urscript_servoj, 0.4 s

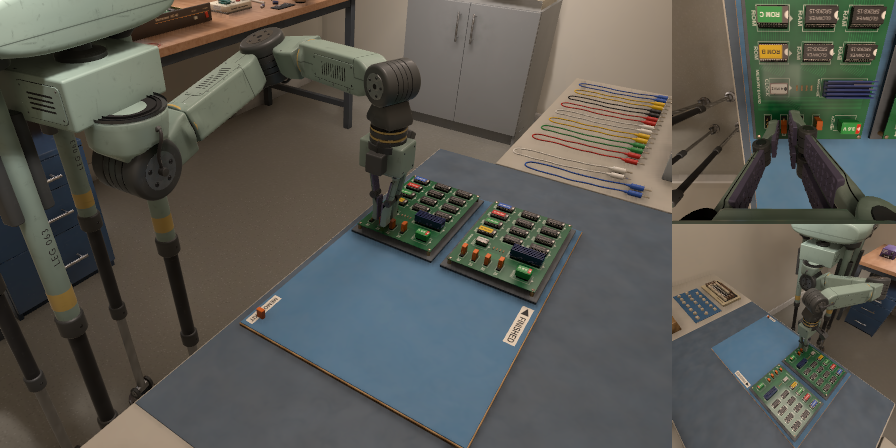R joints -86 105 77 114 72 95 -111, 612 192 56, 0 0 -100, 99 -16 0, 11. Torso joints 592. Base. Camera 877 -584 585, -35 75 -56, 90 43 1
servoj([-1.4972, 1.8281, 1.3496, 1.9819, 1.2494, 1.6641, -1.9344])
rq_move(231)
set_torso([0.592])
set_base([0.000, 0.000, 0.0000])

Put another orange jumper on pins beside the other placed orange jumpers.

servoj([-1.4959, 1.8494, 1.3205, 1.9645, 1.2196, 1.6854, -1.9302])
rq_move(233)
set_base([0.000, 0.000, 0.0003])
